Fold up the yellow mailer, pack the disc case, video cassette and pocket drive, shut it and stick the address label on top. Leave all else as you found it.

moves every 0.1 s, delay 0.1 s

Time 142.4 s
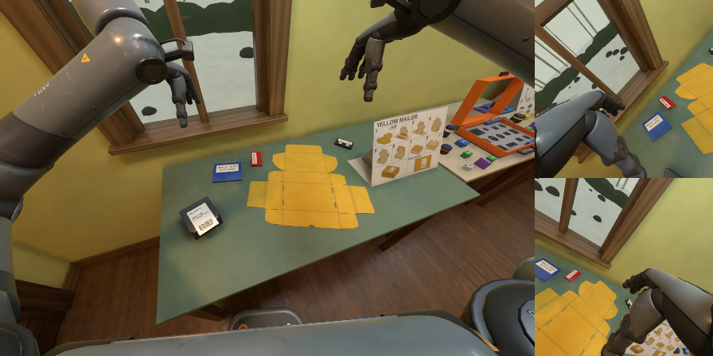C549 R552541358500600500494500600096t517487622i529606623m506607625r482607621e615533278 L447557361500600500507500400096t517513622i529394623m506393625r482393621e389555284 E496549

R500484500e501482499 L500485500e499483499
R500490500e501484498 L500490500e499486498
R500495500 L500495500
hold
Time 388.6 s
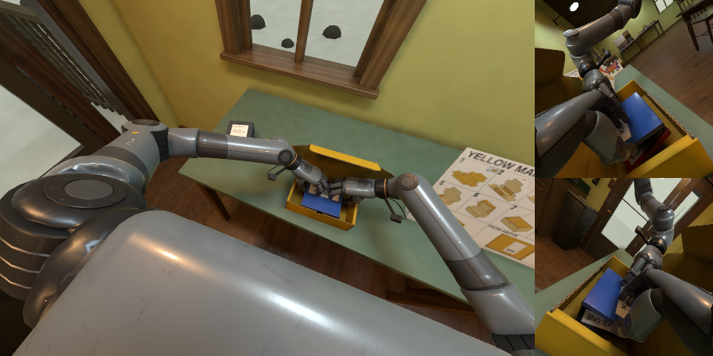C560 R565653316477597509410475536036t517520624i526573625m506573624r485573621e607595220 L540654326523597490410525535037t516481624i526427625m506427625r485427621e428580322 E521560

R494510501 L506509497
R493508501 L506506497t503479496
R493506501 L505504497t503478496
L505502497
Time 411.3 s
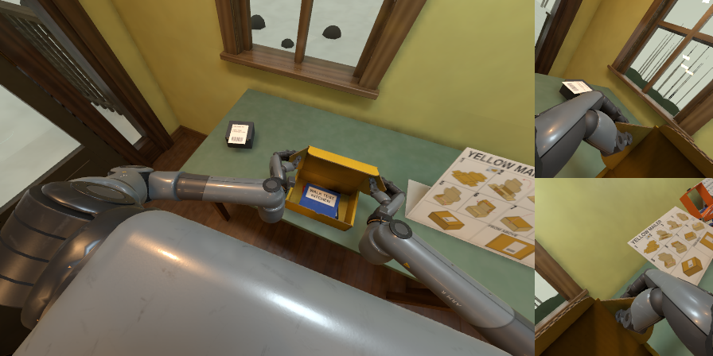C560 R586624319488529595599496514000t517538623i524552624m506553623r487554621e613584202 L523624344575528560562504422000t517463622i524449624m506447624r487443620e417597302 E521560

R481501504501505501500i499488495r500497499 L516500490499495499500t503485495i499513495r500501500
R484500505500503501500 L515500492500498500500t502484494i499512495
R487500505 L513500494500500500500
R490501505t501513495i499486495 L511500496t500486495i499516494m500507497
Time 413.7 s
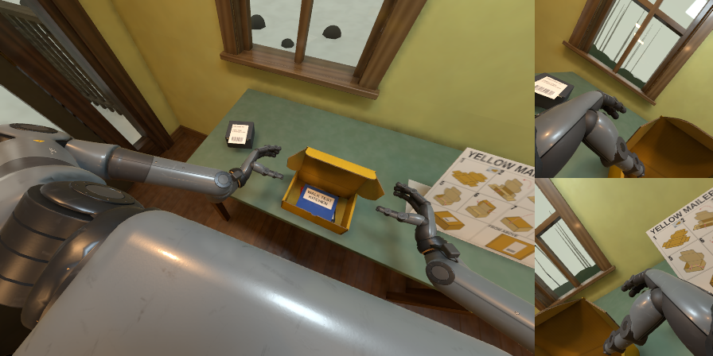C560 R595625304435531569571493570091t517492623i528599625m506600625r483599621e620551193 L506625340595530505503507400092t517508623i529399625m506400624r483400622e392564302 E521560

R514499504500479499500 L491499514501521502500t500501500
R510499503500480499500 L493500512501520502500t500499501e500494502
R507499503500481499500 L496501510500518502500e505496508
R506499503499482499500 L498500509500517501500
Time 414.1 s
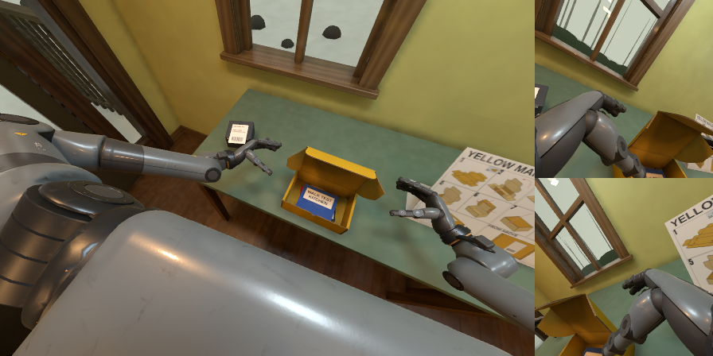C560 R601625305417534545545492589096t517489623i529604624m506604625r482604621e622552197 L503625344591533475470508405096t517511623i528400625m506396624r482396621e390558302 E521560

R504499503502482497500 L499499506504517501500
R502496503509484492500 L501495503513516499500
R501492504516485488500 L502492503520515497500
R500491504519486487500 L502491503523514497500
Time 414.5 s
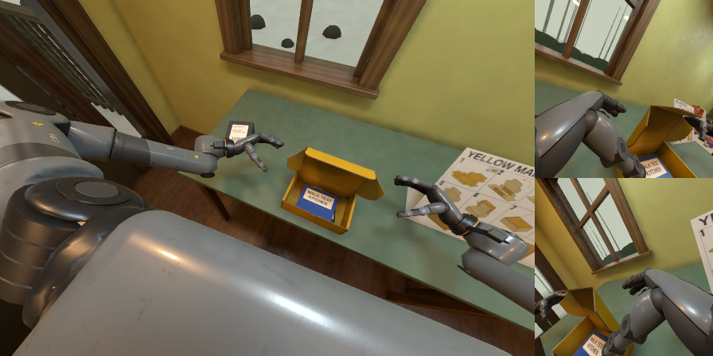C560 R602624306412539525519481596096t517489623i529604624m506604625r482604621e623556204 L502624346582539457448519417096t517510623i528400626m506396624r482396621e394557307 E521560

R500491505520486487500 L503491504523514496500
R500491505520486486500 L503491505523514496500
R501492505519487486500 L503492505523514496500
R501492504519486487500 L503492504523514496500
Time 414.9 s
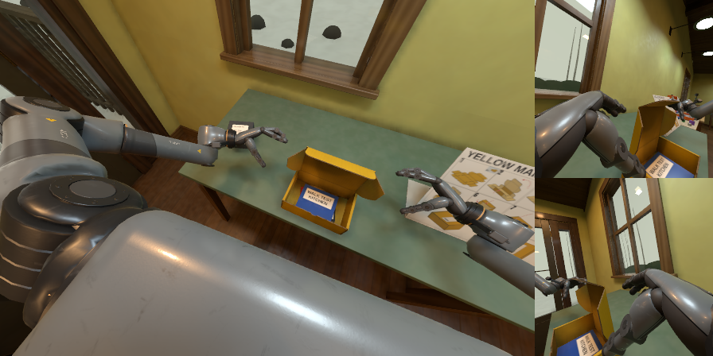C560 R602621308417551520492452587096t517489623i529604624m506604625r482604621e624561209 L503621348574550456434548443096t517510623i528400626m506396624r482396621e398558311 E521560

R500491505519486487500 L503491503524513497500
R500491505519486486500 L503491503524513497500
R499491505519486486500 L503491503523514496500
R499491505519486487500 L505492504523514496500
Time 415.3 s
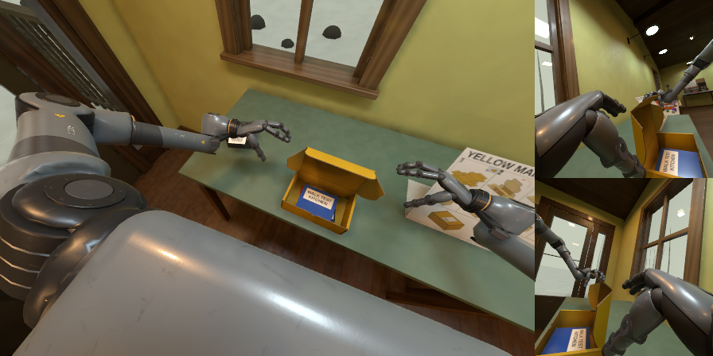C560 R603617310424562520462434565096t517489623i529604624m506604625r482604621e624563215 L504617349569562462428566479096t517510622i528400626m506396624r482396621e402558315 E521560

R498492506519486487500 L507492504523514497500
R495492509519487486500 L510491503523514497500
R491492512516488488500 L514491502520512497500
R487493515509493493500 L519493501511507498500
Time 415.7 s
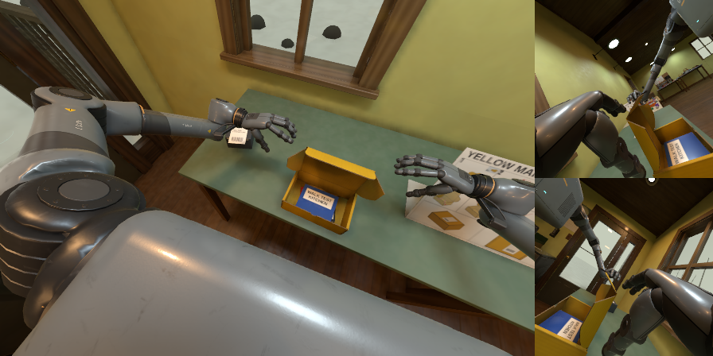C560 R601614313434571524437430534096t517489623i529604624m506604625r482604621e624564221 L508614351565570471432571519096t517510622i528400626m506396624r482396621e406558319 E521560

R485495515504498498500 L521496500504503499500
R491498508 L512498500
R498499502500500500500 L503499500
hold
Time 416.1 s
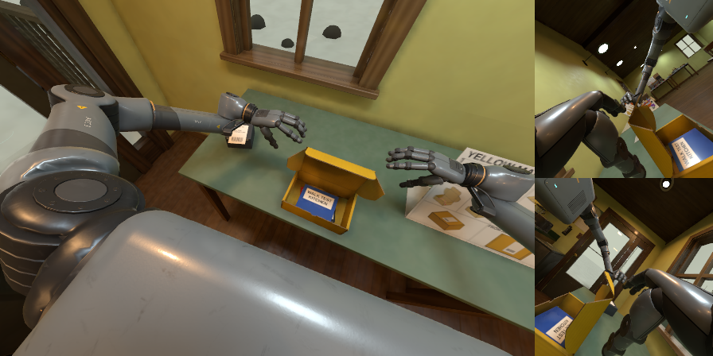C560 R597613318436572526433431527096t517489623i529604624m506604625r482604621e623565225 L515613351564572473434570527096t517510622i528400626m506396624r482396621e411559321 E521560

R499500499
L500500500
hold
hold
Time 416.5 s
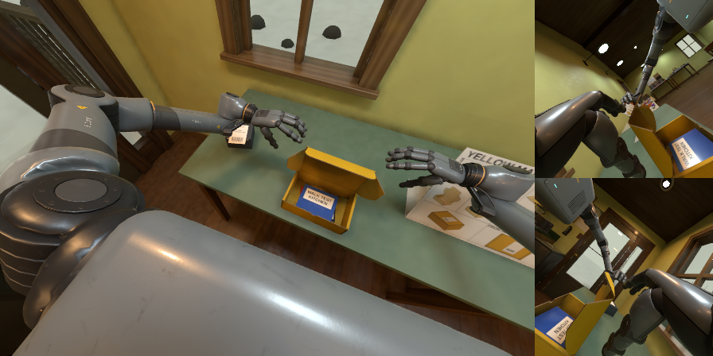C560 R597612318436572526433431527096t517489623i529604624m506604625r482604621e623565225 L515613351564572473434570527096t517510622i528400626m506396624r482396621e411559322 E521560

R500500499
hold
hold
R484501488503504498500e504488479 L512502490501504500500e508499505
R469503480505508495500 L524504480501507500500
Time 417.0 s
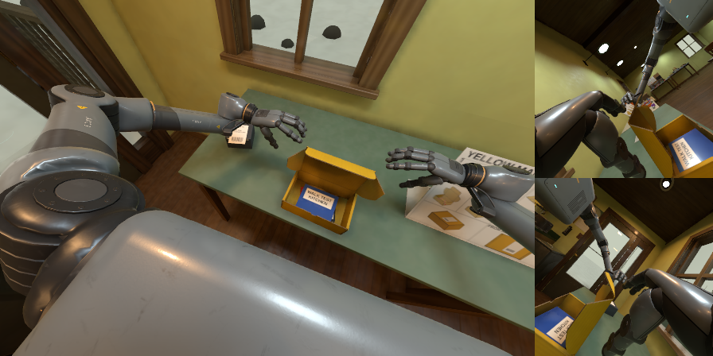C560 R597613318436572526433431527096t517489623i529604624m506604625r482604621e623565225 L515613351564572473434570527096t517510622i528400626m506396624r482396621e411559322 E521560

R466503489 L527502479501505500500
R470503504502502499500 L523503484
R478508510 L516508493
R487513508 L508513498
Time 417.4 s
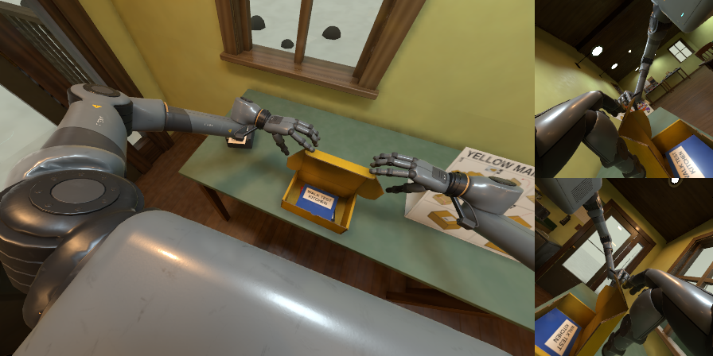C560 R584614315441574534432433529096t517489623i529604624m506604625r482604621e624561217 L525614344562572469436570532096t517510622i528400626m506396624r482396621e417561326 E521560

R494513504 L504514499
R497510500 L502511498i500496499
R499506499 L501506498
L501503499i500497499
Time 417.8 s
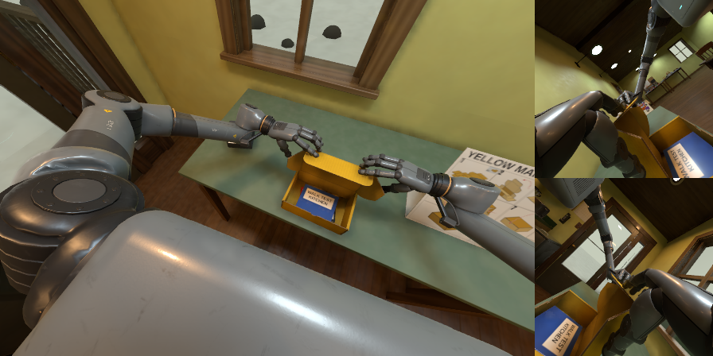C560 R580619317441573534432432529096t517489623i529604624m506604625r482604621e624565218 L528619342563571469436570532096t517510622i529398625m506396624r482396621e419564325 E521560

R501501500i500498501 L501501501
hold
hold
R500501500i500497501
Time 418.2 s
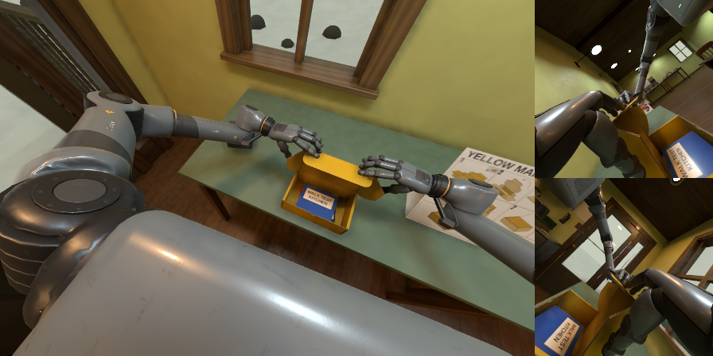C560 R580619317441573534433432529096t517490623i529605624m506604625r482604621e623565218 L528620342563572469436570532096t517510623i529395624m506396624r482396621e419565325 E521560

Ri500496501
L500501500i500501500
R500502501
hold
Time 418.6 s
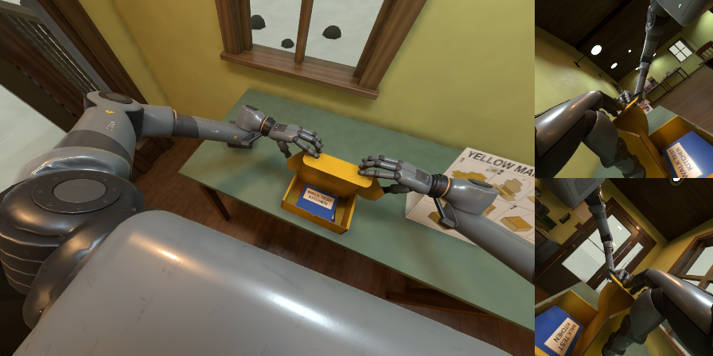C560 R580620317441573534433432529096t517490623i529605624m506604625r482604621e623565218 L528620342563572469436570532096t517510623i529396624m506396624r482396621e419565325 E521560

R500501500i500496501
hold
L500501501
Ri500496501
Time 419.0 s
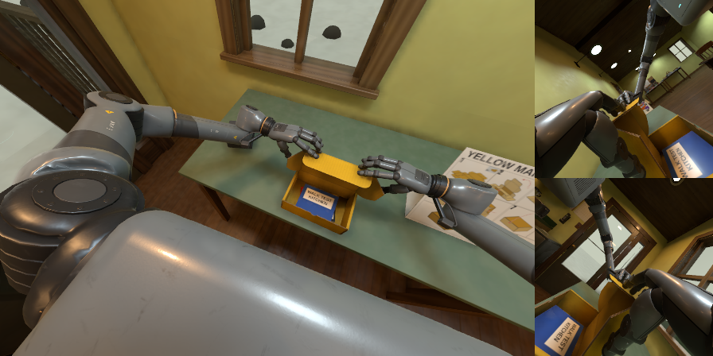C560 R580620317441573534433432529096t517490623i529604624m506604625r482604621e623566218 L528620342563572469436570532096t517510623i529398625m506396624r482396621e419565325 E521560

Li500498499
R501501500499500500500t500506501i499495502r500497500 L500501500499501500500t500493501m500503500r500504500
R500501500495500503500t500512501i500497501r501492500 L501501500496501501500t500488501m500509500r501509500
R499501500492499506500t500515501r501488500 L501501499492500502500t500485500m500513500r501513500
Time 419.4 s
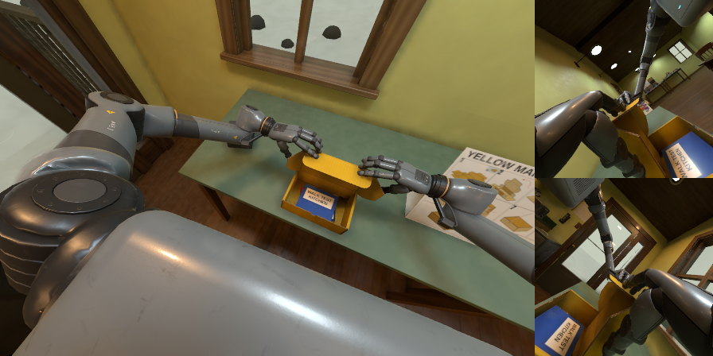C560 R580620317441573533433432530095t517493623i529604624m506604625r482602621e623566218 L528620342562571468436570531093t517507623i529398625m506396624r482398621e420565325 E521560

R498500500491499506500t500512500i500501500r501488500 L501501498491500502500t500493501i500498500m500501501r500503500
R497500500491500505500t501501500i500499500m500498500r500502500 L500500498491500503500i500501500m500501500
R496499500492500506500t501500501i500498500m500497500 L500500497492499503500
R496499499493500506500t501504500i500495501m500492500r500505500 L501500496492499501500t501495500i500506501m500507500r500502500
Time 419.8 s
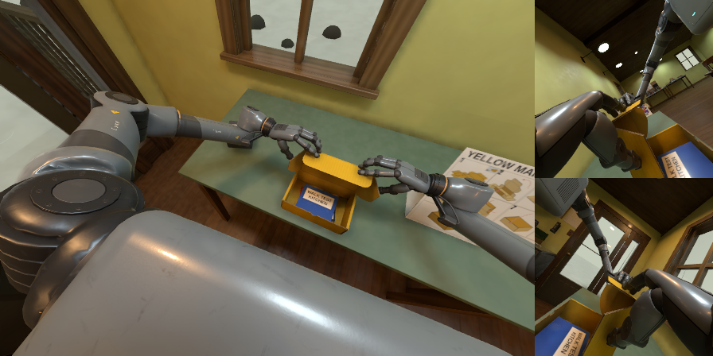C560 R579619316434571524439430538083t516503624i528601625m506604624r483594621e623566220 L528619341560569459433571522083t516498624i529399625m506398624r483404621e421565326 E521560

R496500499494501506500t501508500i500496500m500494500r500497500 L501500496492499500500
R496500499495501506500i500498499 L502500496493499500500r500503500
R497501499496501506500 L503500496494500499500i500502500m500505501r500502500
R496501499497502507500r500498500 L502500496494499498500t501496500i500502500m500505501r500502500
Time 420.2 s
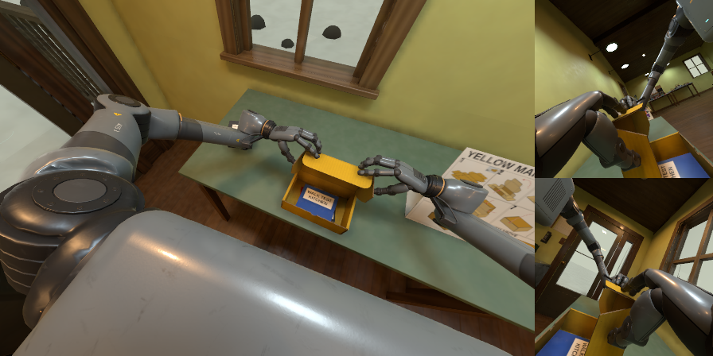C560 R577619315427566519446428544075t516506624i528596626m506599624r483594621e623568221 L529619339561564452433573513076t516495624i528404626m506402624r483406621e422567326 E521560

R496501499499502507500t502505500i500498499m500497500r500498500 L502501496495499497500
R496501499500502506500t503506500i500497500m500496500r500497500 L502501495496499497500t501495500i500502500r500502500
R495501499501502505500i500497500 L503501495497498496500m500503500
R495501499502502505500t503506500i500496500m500496500r500497500 L503502495498498496500t501495500i500502500m500503500r500502500
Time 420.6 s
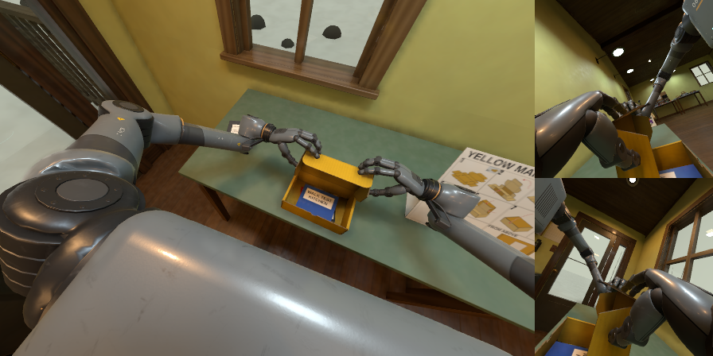C560 R576619315422559520455424547072t515507623i528595625m506597624r483591621e622570220 L529619338565557449437577507072t516494624i528406626m506405625r483409621e422569324 E521560

R495501499504502505500t502506500 L503501496499499495500m500503500
R496501499504501505500t502507500i500497500m500496501r500498500 L503501496500499495500t501495500i500502500m500503500r500502500
R497501500503501503500t501507500i500497500r500498500 Lm500503500
Rm500497500r500498500 L501500498500500499500t501495500r500502500
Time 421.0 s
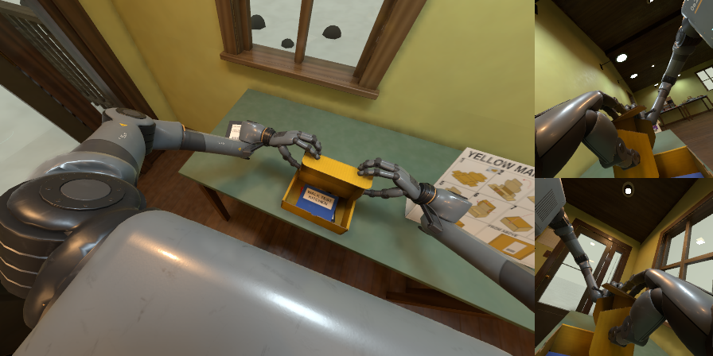C560 R574619315418552524461419544067t516510623i528592625m506594624r484589621e621574219 L530619337569552450442582505069t516492624i528408626m506407624r484411621e422573323 E521560

Rt501506500i500497500m500497500r500498500 Lt501494500i500502499m500503500
Rt501506500r500498500 Li500502500
Rt501507500m500497500 Lm500503501r500502500
R499500500i500497500 Lt501494500i500502500m500504501
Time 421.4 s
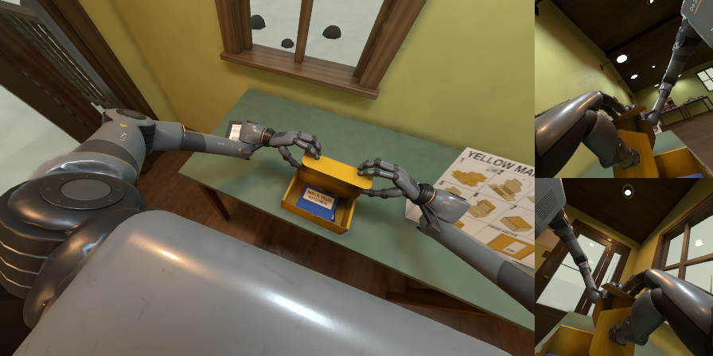C560 R574619315418552525462418543065t516511624i528591625m506593624r484586621e620574219 L530619337570552450443582505067t516492624i528409625m506407624r484412621e422573323 E521560

hold
hold
Rt500506500i500497501m500496501r500499500
hold
R497501497502500498500i500496500 L499502496503500499500
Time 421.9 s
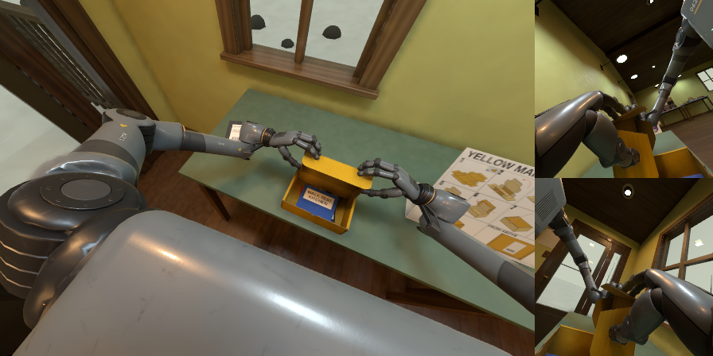C560 R574619315418552525462418543063t517512624i528590625m506593624r484586621e620574219 L530619337570551450443582505065t517491624i528410625m506408625r484413621e422573323 E521560

R493504491506500496500i501497500r500499500 L496505490507501498500
R491507486510500494500i501497500 L494508485511501496500
R491510484512500492500i501498500 L493510483514500494500m500504500
R491511484514500492500i501498500 L492512482515500494500
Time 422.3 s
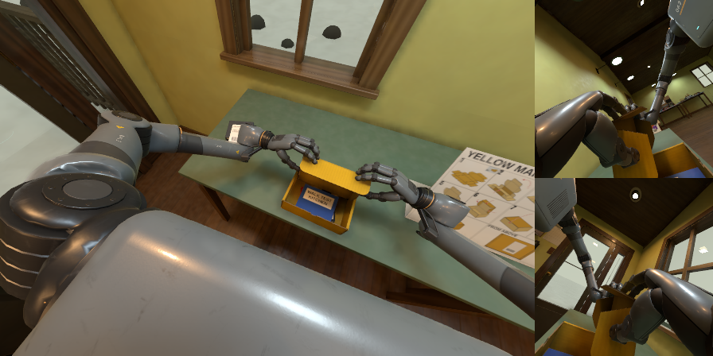C560 R572620311421553530458417536061t516513624i527589625m506592625r484585621e620574216 L528621333572553455446583513065t517490624i528410625m506408625r484413621e419574321 E521560

R490512483515499492500i501498500 L493512482515500493500
R490513483516499491500i501498500 L493513483517500492500i500502500
R490514484517500491500i501498500m499496499 L492515483518500492500i500501500
R491516484518500491500t500503499i501498500r500499500 L492516483518500491500
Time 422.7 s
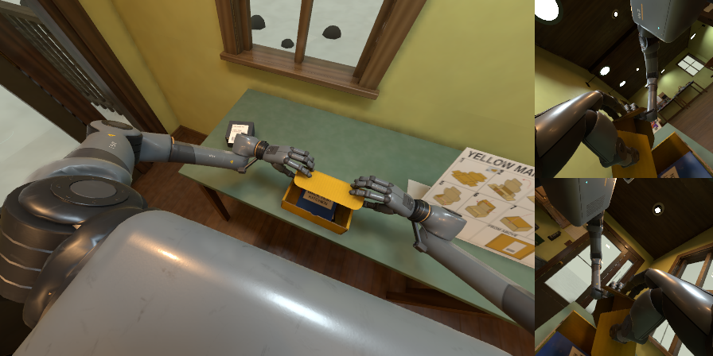C560 R568625304428555542447417517060t516514624i527588625m506592625r484585621e619575209 L525626326578554468456583533064t517489624i527410625m506408624r484413621e413576316 E521560

R491518484519500491500t500502500i501499500m499497500 L493518483518500491500t501495500i500502500m500505500r500502500e494507491
R492519486519500491500t500501499i501500500m499498500 L494519485518501491500
R493521487518500491500t500501500 L494521487518500491500t501494500i500502500
R495518491513500493500t501501500 L496517491514500493500t500494500i500502500m500504500r500501500
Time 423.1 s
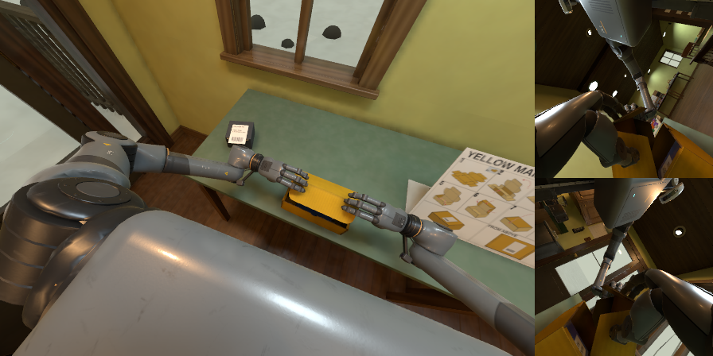C560 R565633298435550558436424494060t516512623i527587625m506590624r484584621e617578203 L522633320585549482467577555062t517489624i527411625m506410624r484415621e410580312 E521560

R498508496506499496500t501501500 L498508496507500497500r500501500
Li500502500m500504500r500502500
R500500501500500500500t501501500i500501500 Lt500494499
Li500502500
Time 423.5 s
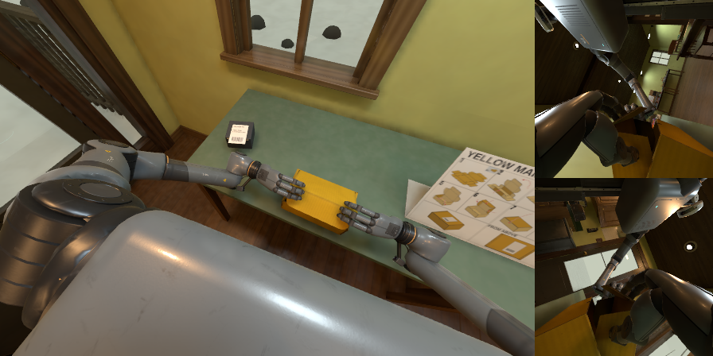C560 R564637295438547563430430484061t516511623i527588625m506590624r484584621e615580202 L520638317588546489472570565060t517488624i527412625m506411625r484416621e409582310 E521560

Lt500496500
L500500500500500501500t500499500i500501500m500503500
R500499502495500503500t500501500m500499500 L500498497499498507500i500501500m500501500
R502497504490499506500t500499500m500501500 L500495493497495514500t500500499i500499500m500499500
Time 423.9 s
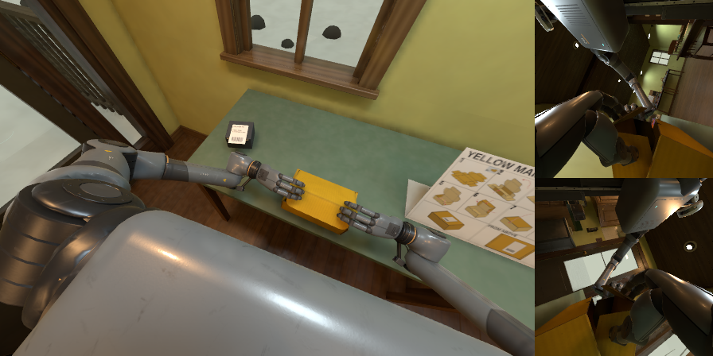C560 R564637296439547564430430484061t516511623i527588625m506590624r484584621e615580202 L520637317588546489471570565059t517487624i527412625m506411625r484417621e409582310 E521560

R503496505488499508500t500499500i500501500r500501500 L499493490496494518500t500499500i500499500m500499500
R503497505487500508500t500498500i500502500m500502500r500503500 L499492490497494519500
R503498505487500508500t500497500i500503500m500502500r500504500 L500492490497494518500i500501500m500501500
R503497504487499508500t500494500i500505500m500504500r499506500 L500493490496494518500i500502500m500502500
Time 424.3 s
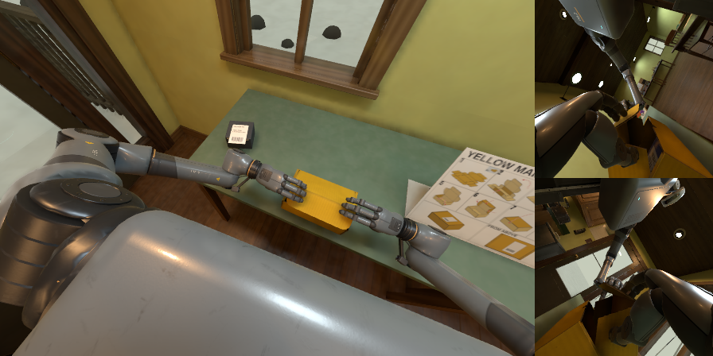C560 R565636297433550555439421497064t516510623i528590625m506591624r484585621e616580204 L520636314574567493449563558061t517489623i527412625m506410625r484417621e403573310 E521560

R503496504488499508500t500488500i501507500m500506500r499509500 L500493490496494518500i500503500m500503500
R503497505488500507500t501488500i500504500m500503500 L500494490497494518500t501497500m500504500
R503497505487500507500t501490500i500501500m500500501 L497500487498496512500t500499500
R503497504488499508500t501494499i500498500m500498500 L494507482i500501500
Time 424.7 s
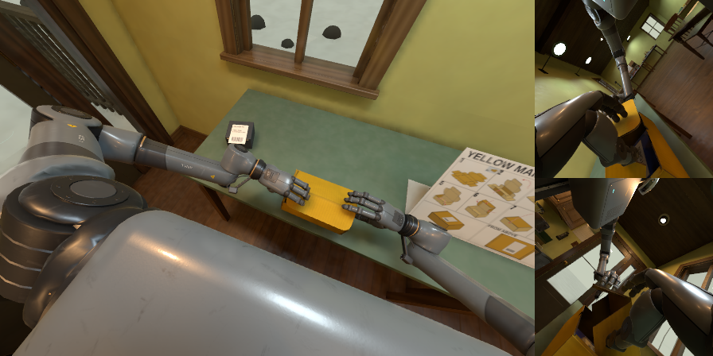C560 R566634299427551545448415512082t516499623i528597625m506597624r483594621e617580207 L519633310553584496428548549056t517487624i527414625m506413625r484417621e402562314 E521560

R501500503492500505500t501498500 L494512478
R499505501497500502500t501500500 L496513478
R500508500t500503501 L508510480
R500508500t500505501 L521505484
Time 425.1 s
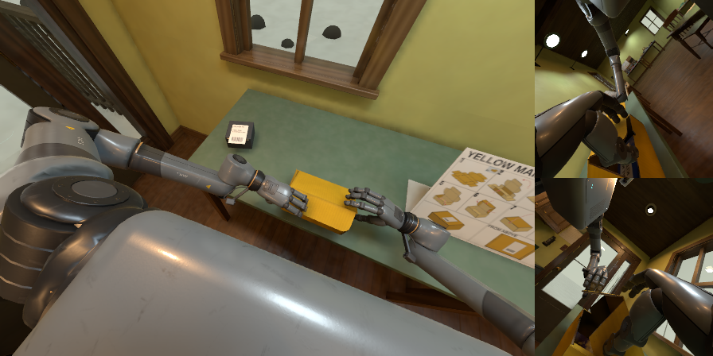C560 R567634299422550538455414523085t517493623i528595625m506595624r483595621e617581210 L517637301551586496425546548055t517486624i527415625m506415625r484416621e400564311 E521560

R500508500t500505501 L518502491
R500508501t500504500 L507501497
R499507501
R499507500 L500500500
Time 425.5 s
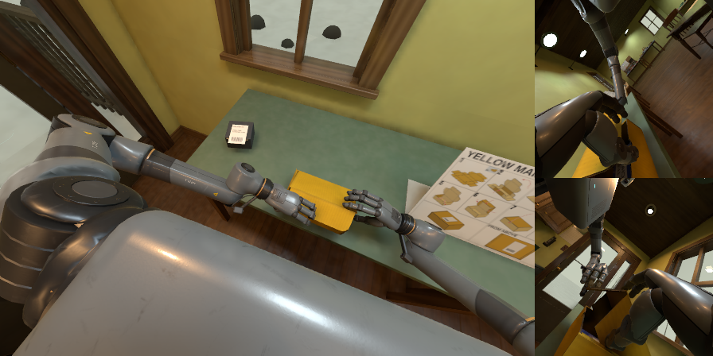C560 R567638299422550538455413522077t518501624i528595625m506595624r483595621e615583211 L523639296550586496425546548055t517486624i527415625m506415625r484417621e404569313 E521560

R499506500t499495499 L504502500
R499505501t499493499 L510506499
Rt499491499 L510511501
Rt499489499 L507515506
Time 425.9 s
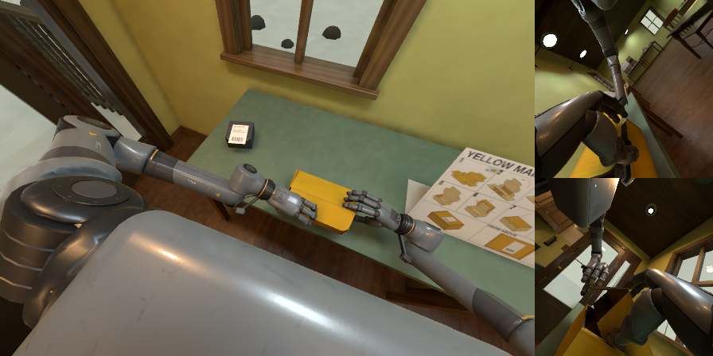C560 R567639300422550538455414522073t517505624i528596625m506595624r483595621e615583211 L525640296551586496426546548055t517486624i527415625m506415625r484417621e406571314 E521560

Rt499488498 L504515509
Rt499487498 L504512510
R498505501499500498500t499486498 L505510511
R497505502498500495500t499485498 L506508511
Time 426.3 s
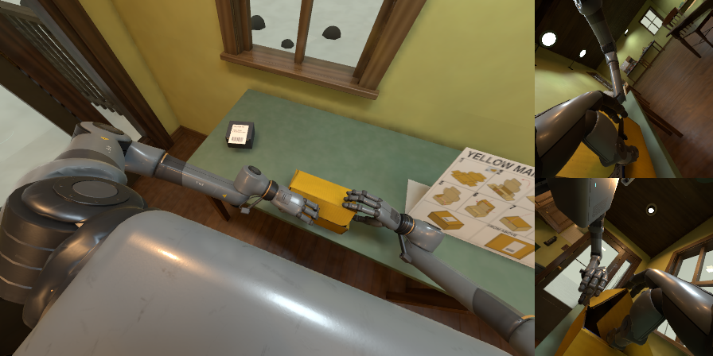C560 R567639300422551538455414522074t517505624i528595625m506595624r483595621e616583212 L527646298551586495426546549055t517486624i527415625m506415625r484416621e409575315 E521560

R495506503496501492500t499484497 L504508508
R494507503494501488500t498483497 L502508504
R493508503493500485500t498483497 L500507500r500502500
R493509503492500484500t498482496e509482504 L499507499
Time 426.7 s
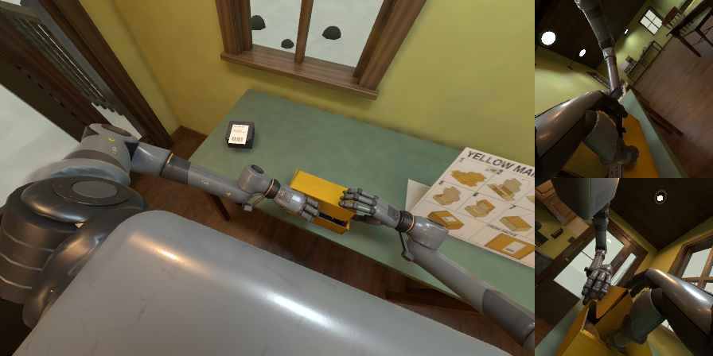C560 R566639301430562535444422528076t518503624i528595625m506595624r483595621e618579211 L529649301551586495426546549055t517486624i527415625m506415625r484416620e412577315 E521560

R494511503492500484500 L499506498
R495512503492500484500t498482496 L499505497r500503500
R495512502492500483500i500498501 L499504497
R496513502492501483500i500497501 L499504498
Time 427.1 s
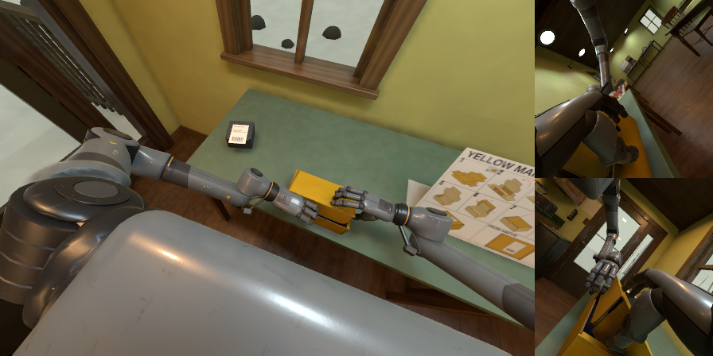C560 R563641302447581525428441536078t517501624i528596624m506595624r483595621e622570213 L528652299551586496426546549055t517486624i527415625m506415625r484417621e411579314 E521560

R500512501495501489500t499483495
R503509500498500495500t500495499i500496501m500498501r500497500
Rt501507501i499492501m500496500r501494500
Rt501516501i499488501m500494500 Lr500499500
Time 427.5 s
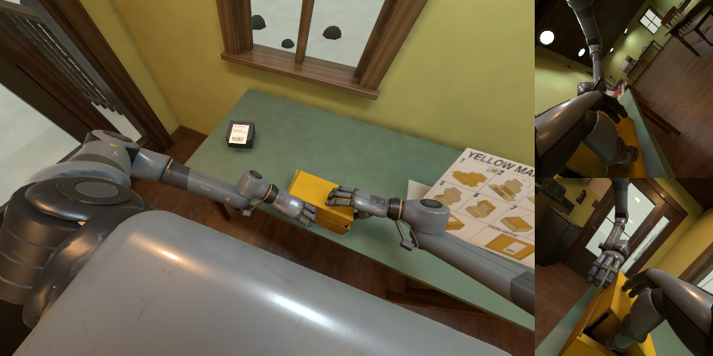C560 R562642302460590519420456540079t516500624i528596625m506594624r483595621e624566216 L527653298551586496426546549055t517486624i527415625m506415625r484419621e411579313 E521560

R503507499t501515500
Rt501513500i499487501m500497500r500498500 L501499501
Rt500506500i499489501r500497500 Lr500498500
Rt500503500m500498500r500496500 Lr500498500
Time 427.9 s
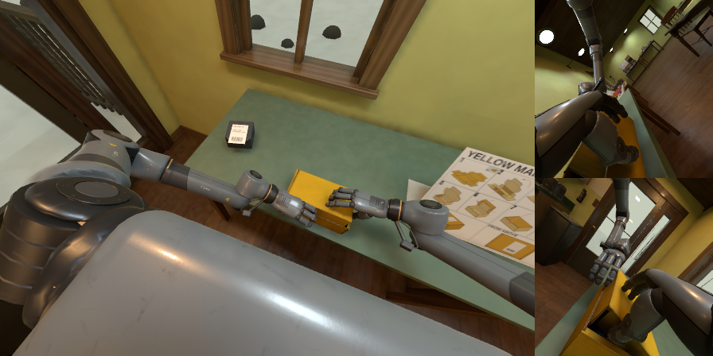C560 R562644302460590519420456540066t517510625i528596625m506589624r484589621e623566216 L527653298550586495426546549055t517486624i527415625m506415625r484419621e410579313 E521560

Rt500499499i499491500m500499500 Lr500497500
R499501500499500497500t500497499i499493500m500501500 L495497500499499501500t500497500i500504500m500504500r500504501
R497500501495500491500t501497499i500494500 L478491500498496503500t500492500i499509500m500510500r501510500
R496498502492500485500t501498500i500496501m500502500 L462485505497492506500t500491500i499512500m500512500r501512500
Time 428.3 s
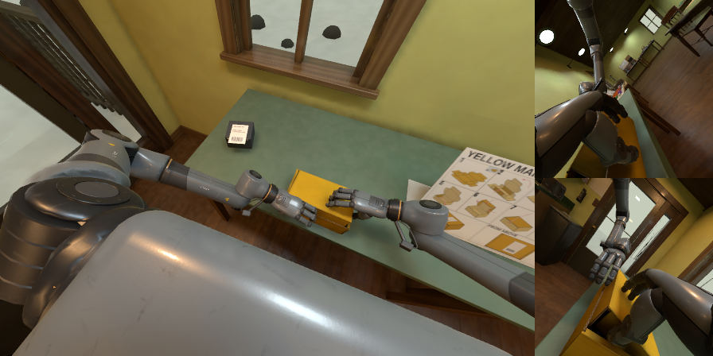C560 R562644302461590519419457540068t516506624i528594624m506588625r484585621e623566216 L526652298550587495425546548054t517486624i527416625m506415625r484417621e410578313 E521560

R495499502492500482500t500498500 L455482518495487509500t500497500i499511500m500511500r500505500
R495502502492500482500t500496500i500497501 L453481530494485511500t500498500i500505500m500505500r500504500
R497507501491500481500 L454482536494484512500t500502500i500501500m500501500r500502500
R498513500490500479500t499493500 L457485540494483513500t500495499i500503499m500501499
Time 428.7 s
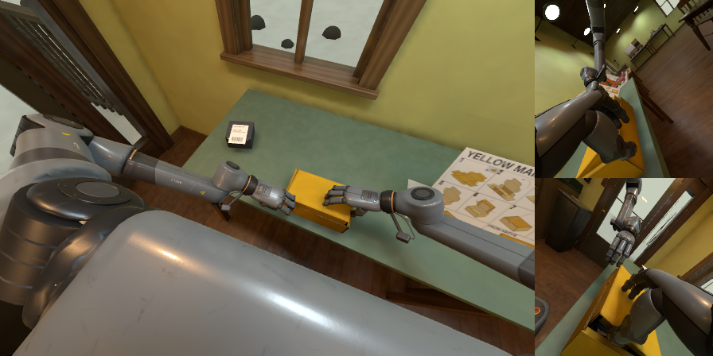C560 R560642304479597509413477544069t518508624i528596624m506591624r484585621e625557225 L507645306539592498413538531034t517479624i526429625m506428625r485428621e396562308 E521560

R499518499489500478500 L461490546495483512500t500498500i500502500m500502500
R500522499490497476500 L465495551496484511500t500495500i500503500m500502500
R501527498490494477500 L471501554498484511500t500501500i500499500m500500501
R502532493488493478500 L478505554499486510500t499500500i500499500m500500501
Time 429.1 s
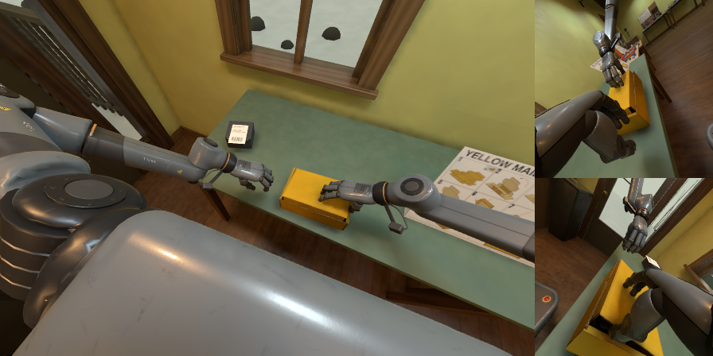C560 R559640307494600503414493550073t517512624i529606622m506598620r484585621e625550234 L489639326522598499402522504029t517476623i526431625m506430624r485430621e392544307 E521560

R502535490488492481500m500491505 L484506546499489508500m500501500
R503537489488490483500 L490505534500492506500m500500499
R500537485 L496503519500496504500
hold
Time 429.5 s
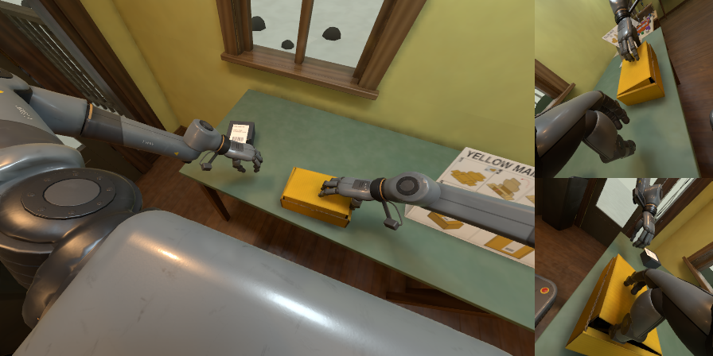C560 R561639309501600504416499555076t517513624i530610620m506602619r484588621e625546237 L481641344510599501401510486030t516476623i526430625m506430625r485430621e395539310 E521560

R497536483486486485500
hold
hold
R501502504499500500500
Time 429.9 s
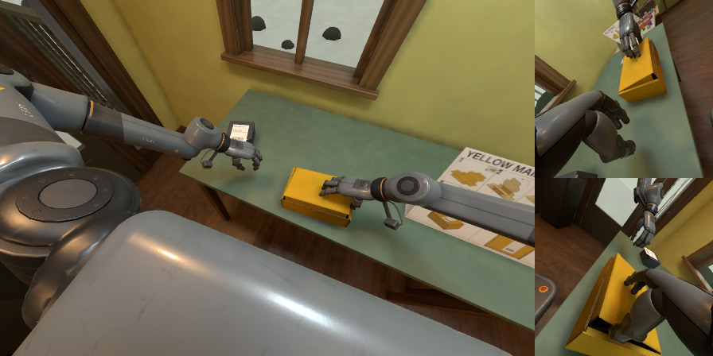C560 R561639309501600504417499555077t518513624i530611620m506602619r484588621e626545237 L480641345509600501401509486030t516476623i526430625m506430624r485430621e396538311 E521560

hold
hold
L499500500
Rt500499499i500501500m500504500r499510500 L497500499
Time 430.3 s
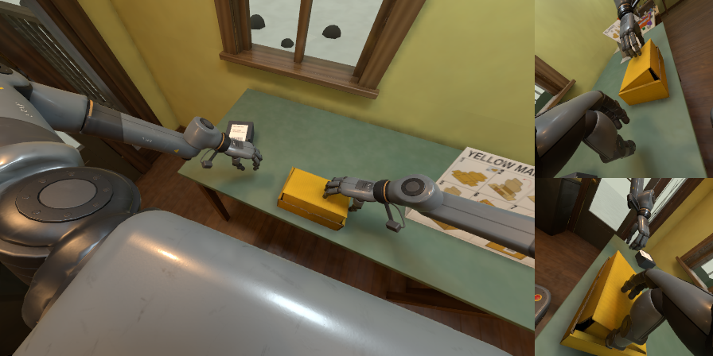C560 R560640308496600506417493555074t517501624i528593625m506591624r484585621e625547233 L480641344508600501401508486030t516476623i526430625m506430624r485430621e395538309 E521560

Rt500498499i500503500m500505500
Ri500504500
Rt500498500i500503500
hold
